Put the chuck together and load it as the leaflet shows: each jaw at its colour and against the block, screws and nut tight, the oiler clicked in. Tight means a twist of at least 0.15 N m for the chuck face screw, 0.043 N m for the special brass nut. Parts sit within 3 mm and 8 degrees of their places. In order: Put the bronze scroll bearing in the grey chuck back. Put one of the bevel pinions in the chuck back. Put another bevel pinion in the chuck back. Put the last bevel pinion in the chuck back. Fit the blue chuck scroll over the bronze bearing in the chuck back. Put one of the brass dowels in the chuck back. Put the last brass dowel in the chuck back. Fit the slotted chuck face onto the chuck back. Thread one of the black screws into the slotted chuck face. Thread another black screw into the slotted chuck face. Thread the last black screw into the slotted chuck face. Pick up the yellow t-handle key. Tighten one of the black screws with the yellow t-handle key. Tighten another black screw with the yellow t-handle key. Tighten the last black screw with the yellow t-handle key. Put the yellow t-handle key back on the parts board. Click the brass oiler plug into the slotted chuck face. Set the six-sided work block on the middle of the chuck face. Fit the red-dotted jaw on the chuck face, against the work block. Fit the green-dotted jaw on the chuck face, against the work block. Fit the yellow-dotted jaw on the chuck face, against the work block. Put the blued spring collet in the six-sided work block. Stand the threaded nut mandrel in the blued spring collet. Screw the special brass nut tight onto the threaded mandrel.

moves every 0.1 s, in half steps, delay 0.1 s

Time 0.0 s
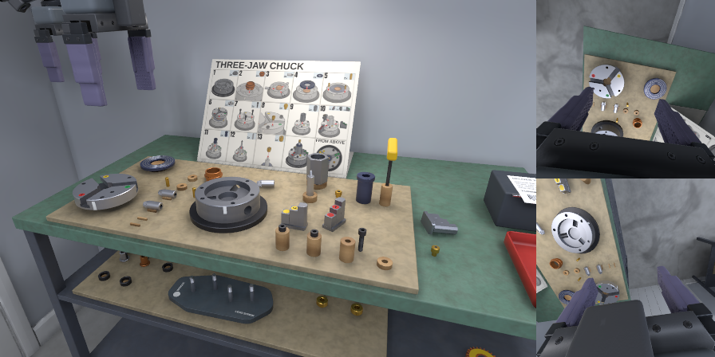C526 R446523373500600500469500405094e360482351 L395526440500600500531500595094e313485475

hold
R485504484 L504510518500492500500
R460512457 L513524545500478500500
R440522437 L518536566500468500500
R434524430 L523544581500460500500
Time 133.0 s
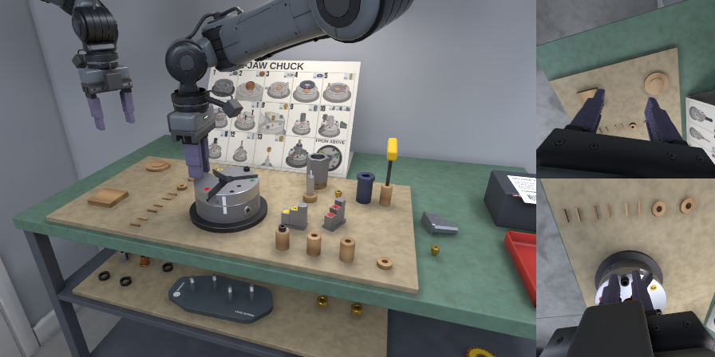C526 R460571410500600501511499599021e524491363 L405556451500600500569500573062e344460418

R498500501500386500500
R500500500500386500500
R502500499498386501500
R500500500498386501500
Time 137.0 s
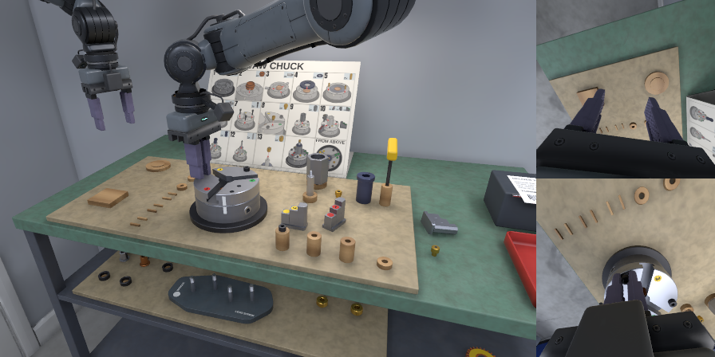C526 R461571409501600499560500580012e521494356 L405556451500600500569500573062e344460418

R496500506503612501500
R496500506501614502500
R496500506501614502500
R496500508503612501500
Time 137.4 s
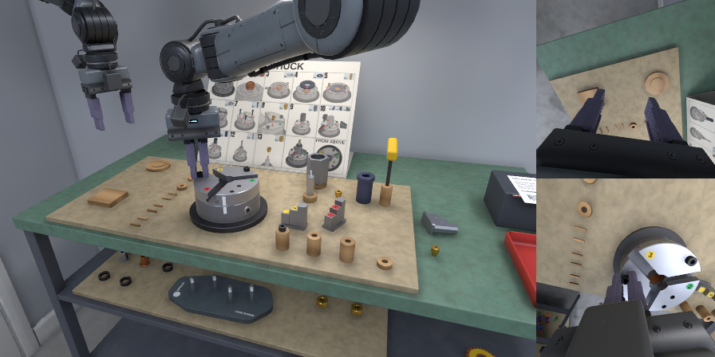C526 R461571409500600499600500496012e517496343 L405556451500600500569500573062e344460418

R498500507503612501500
R498500507502612499500
R500500506502612499500
R500500506503612501500
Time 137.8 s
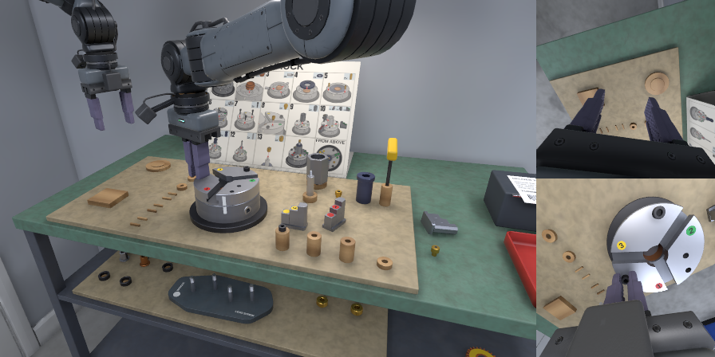C526 R460571409500600499562499421012e513496339 L404556451500600500569500573062e344460418

R501500504502612499500
R501502504502612499500
R501502504502612499500e480498497
R501502502500612500500
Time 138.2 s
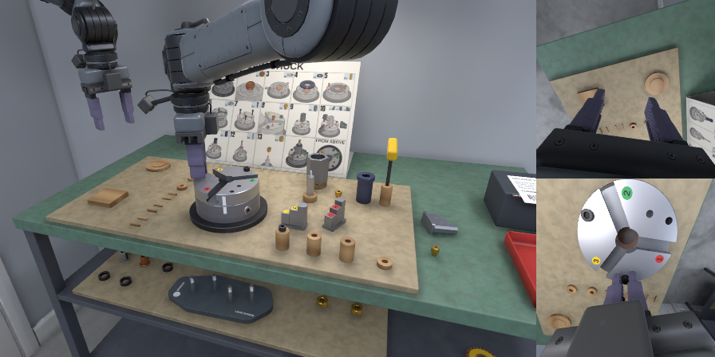C526 R460571410500600500480500402012e508496337 L404556451500600500569500573062e344460418

R501502502500612500500
R501502502502612499500
R500502500500610500500e460494499
R500502500500606500500e464494500
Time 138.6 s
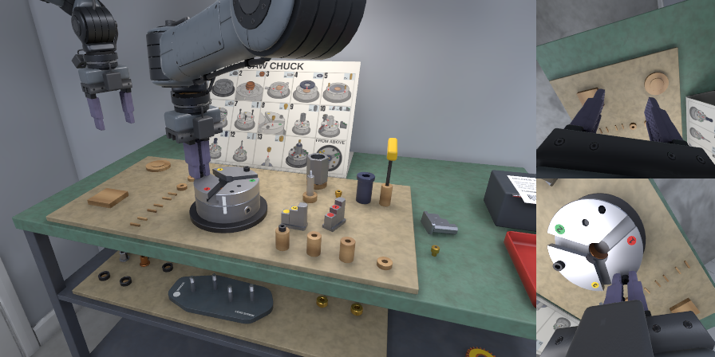C526 R461571410500600500418500443012e502495337 L404556451500600500569500573062e344460418

R499500498500590500500e478496499
R499500498500568500500e494498500
R497500499500536500500
R497500499500512500500
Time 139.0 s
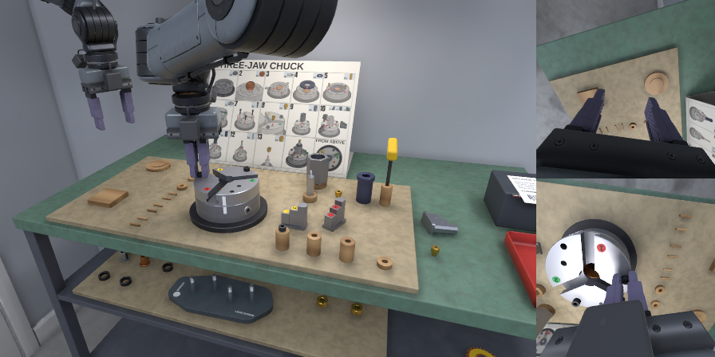C526 R461571410500600500400500508012e497494337 L405556451500600500569500573062e344460418

hold
hold
R497500499500498500510
hold
hold
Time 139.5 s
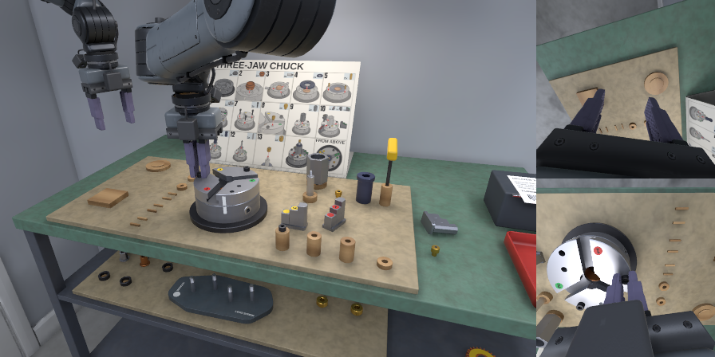C526 R461571410500600500401500513012e497494337 L405556451500600500569500573062e344460418

hold
R500500500
hold
R500500500500476500500
R500500500500436500500e503500501
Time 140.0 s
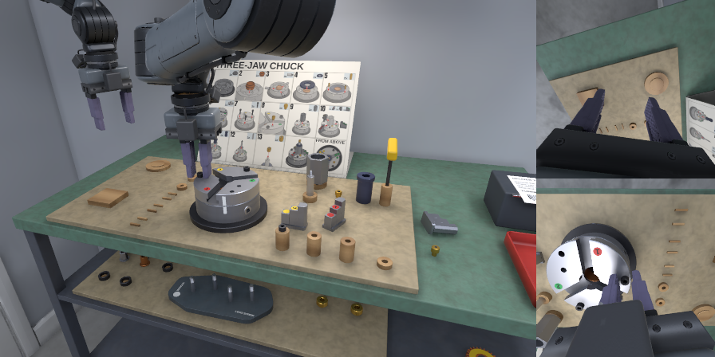C526 R461571410500600500401500513022e497494337 L405556451500600500569500573062e344460418

R501500502500406500500
R498500501500392500500
R504500501500386500500
R502500499500384500500
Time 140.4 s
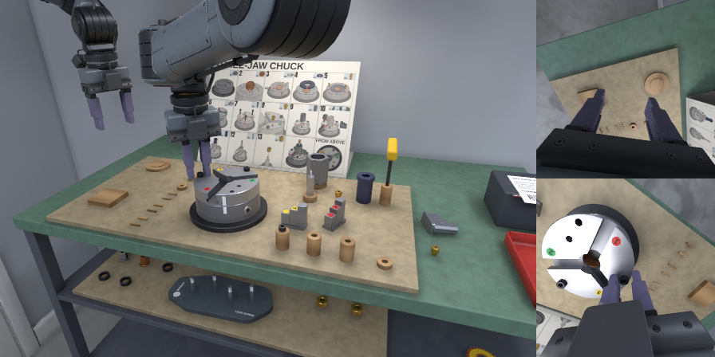C526 R460571410500600500413500451022e501495337 L404556451500600500569500573062e344460418

R498500501500386500500
R500500500500386500500
R500500500499386503500
R500500500499386503500
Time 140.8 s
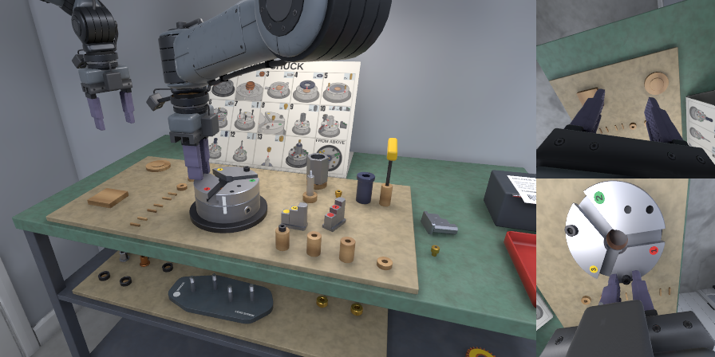C526 R460571410501600500483501401022e510496338 L405556451500600500569500573062e344460418

R499498503500386500500
R500500500500386500500
R502500499498388501500
R500500500498388501500
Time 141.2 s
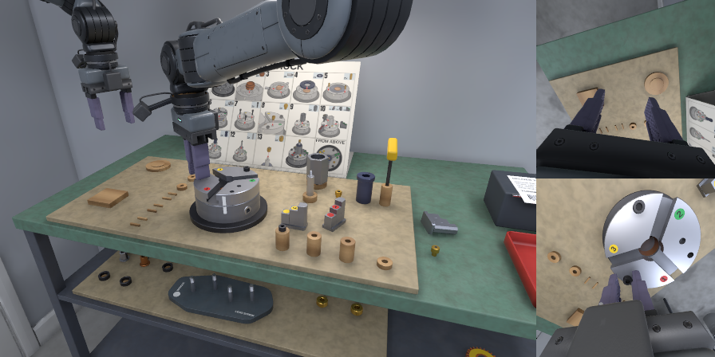C526 R460571410500600500573500432022e515496340 L405556451500600500569500573062e344460418

R500500500500386500500
R500500500500386500500e515498531
R500500500498386501500
R498500501498386501500
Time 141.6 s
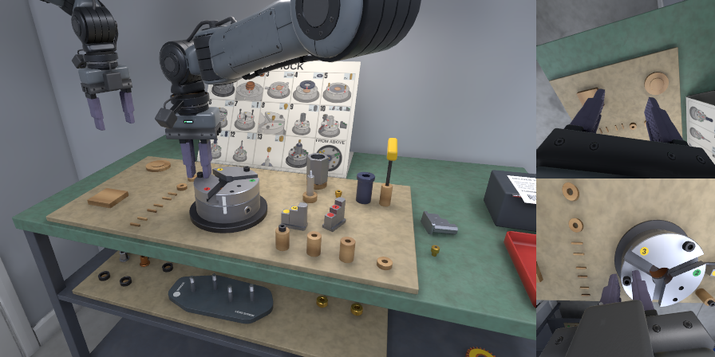C526 R461571410501600500599499513022e518496347 L405556451500600500569500573062e344460418

R497500499498386501500
R500500500500386500500
R501500502500388500500e519484559
R500500500498388501500
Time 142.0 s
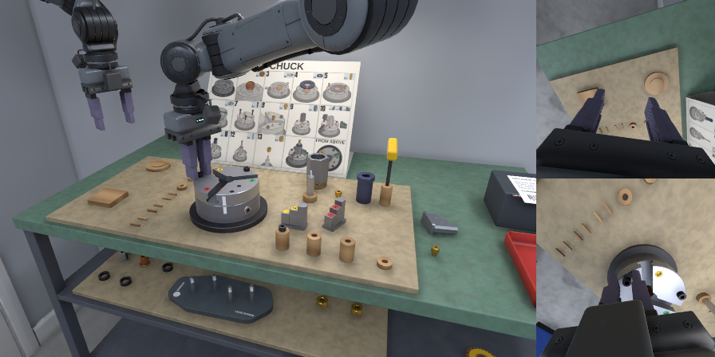C526 R460571410500600501553499585022e522493357 L405556451500600500569500573062e344460418

R500500500498386501500
R498500501500386500500
R500500500500386500500
R500500500498386501500
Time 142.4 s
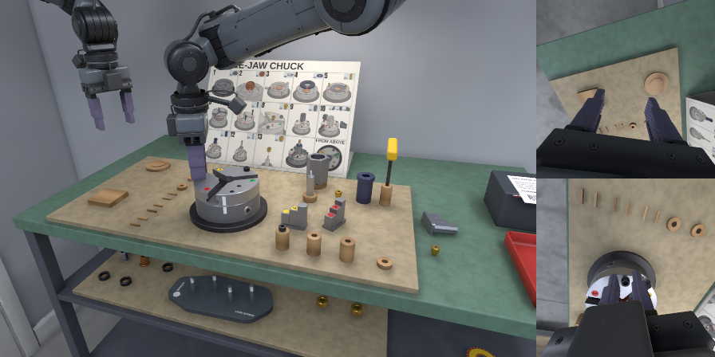C526 R460571410500600501479499598022e525489368 L405556451500600500569500573062e344460418

R500500500497386499500
R500500500500386500500
R500500500500386500500
R500500500500386500500
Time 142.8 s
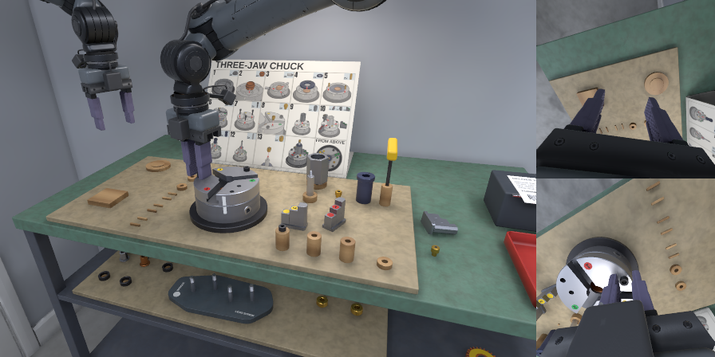C526 R461571410500600500407500536022e528480384 L405556451500600500569500573062e344460418

R498498501500386500500
R500498500500386500500
R500500500498386501500
R498500501498386501500
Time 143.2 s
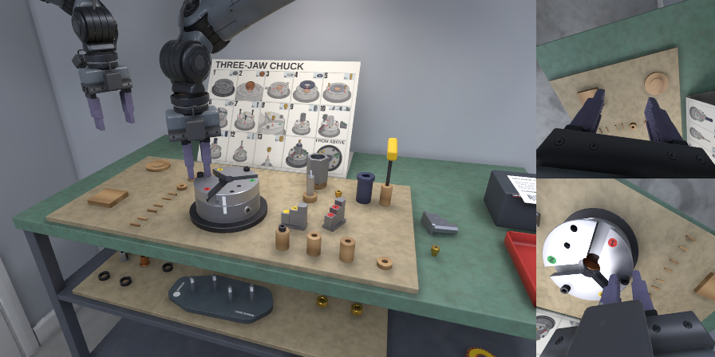C526 R461571410500600500413500451022e527472394 L405556451500600500569500573062e344460418

R500500500500390500500
R500498500500396500500
R500498500500422500500
R498500501500464500500
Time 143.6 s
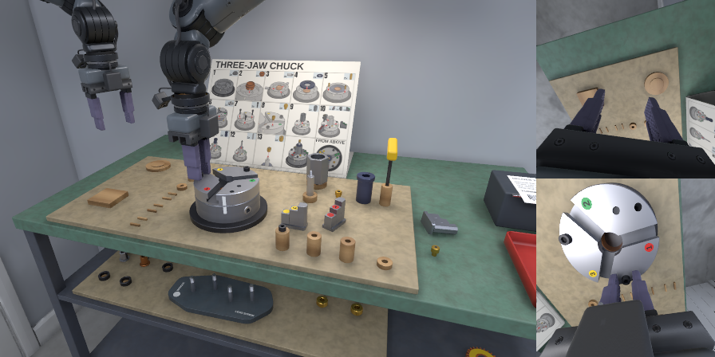C526 R461571410500600500468500405022e525465400 L405556451500600500569500573062e344460418

R500500500498492501479
R500500500
hold
hold
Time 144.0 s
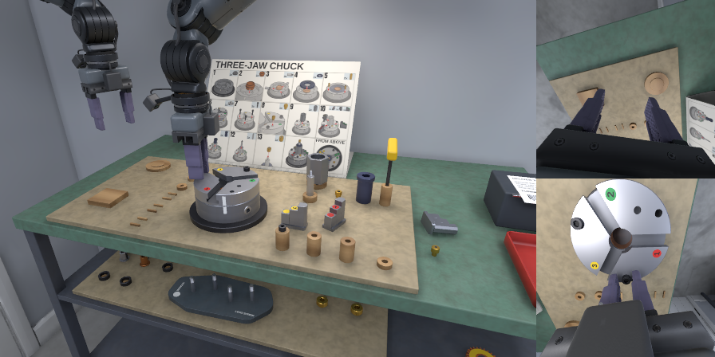C526 R461571410500600500484500401022e524463402 L405556451500600500569500573062e344460418

hold
hold
R501500502502514499500
R501500502502540499500
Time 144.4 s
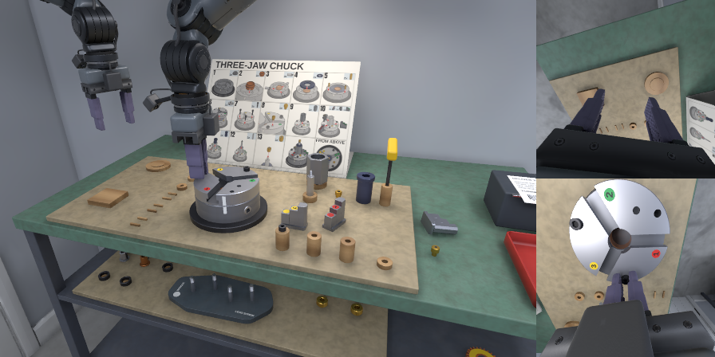C526 R461571410500600499483500402012e524464402 L405556451500600500569500573062e344460418

R501500502500570500500
R501500502500594500500
R500500500500608500500e515542457
R498500501500612500500
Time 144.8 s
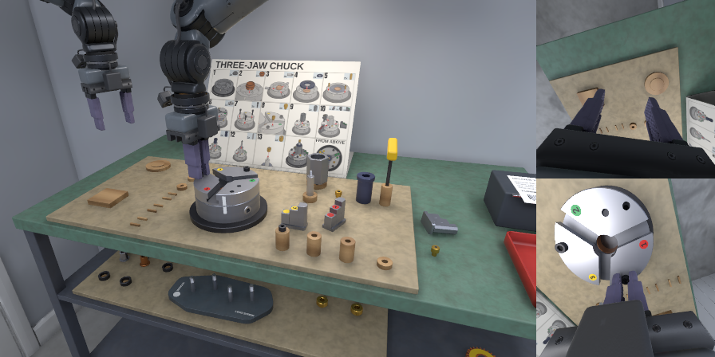C526 R461571410500600500431500428012e527471395 L405556451500600500569500573062e344460418

R498500501500612500500
R497500499501612502500
R497500499501612502500
R497500499500612500500
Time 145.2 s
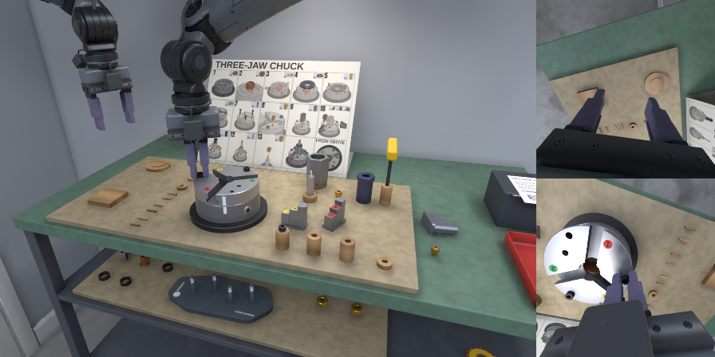C526 R461571410500600500400500506012e528479385 L405556451500600500569500573062e344459418

R496500499500612500500
R496500499501612502500
R494500500501612502500
R494500500501612502500
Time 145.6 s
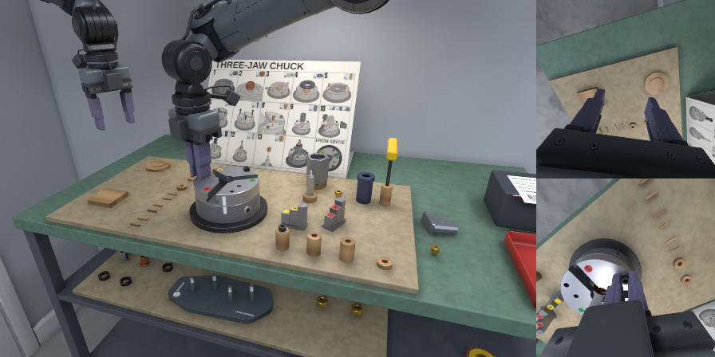C526 R461571410501600500439500579012e526486374 L405556451500600500569500573062e344459418

R494500500501612502500
R492500503501612502500
R492500503501612502500
R492502503501612502500
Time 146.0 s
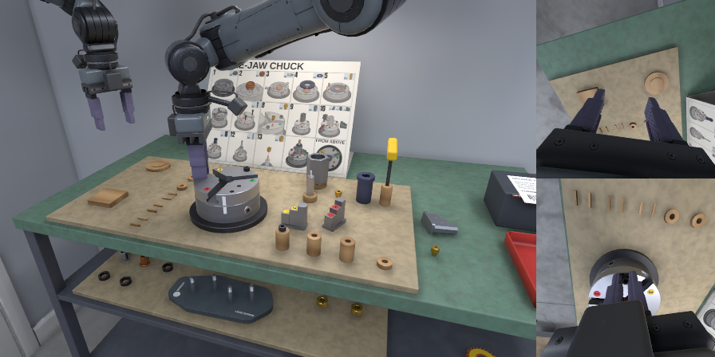C526 R461571410501600500510500599012e523491364 L405556451500600500569500573062e344459418

R493502505501612502500
R493502505503614501500
R495502504503614501500
R496502506503612501500
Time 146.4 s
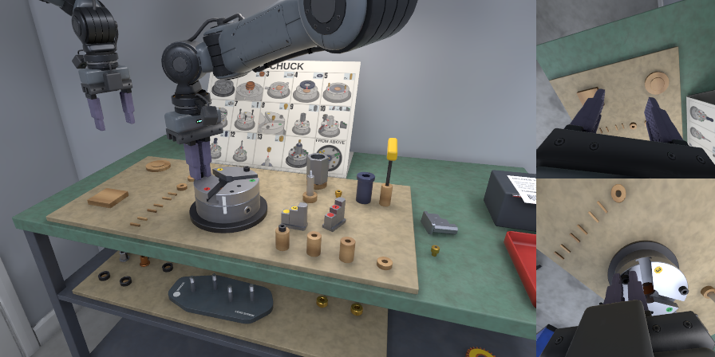C526 R461571409501600499588499548012e519495348 L405557451500600500569500573062e344460418

R496502506501612502500
R496502506503612501500
R498502507503612501500
R498502507503614501500
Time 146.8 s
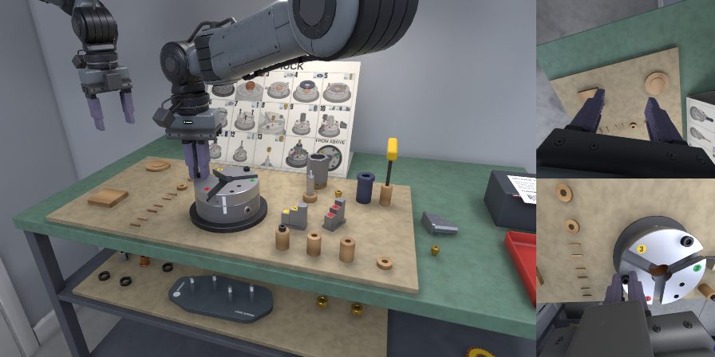C526 R461571409501600499594499465012e515496341 L405556451500600500569500573062e344460418

R500502506503614501500
R500502506503612501500
R499502504502612499500
R501502504502614499500
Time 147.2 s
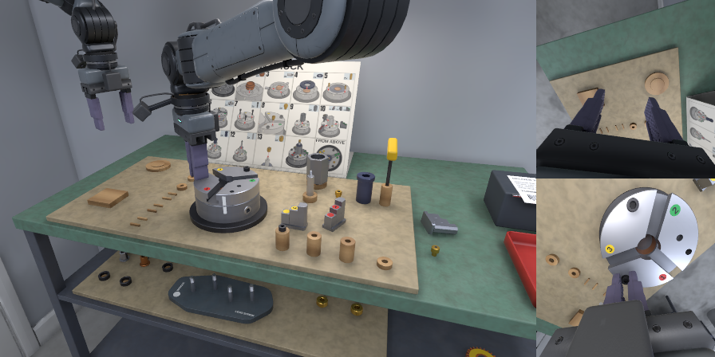C526 R460571409500600499544499410012e512496338 L404556451500600500569500573062e344460418

R501502504502612499500e479500495
R501502504502612499500
R501502502502614499500
R501502502500614500500
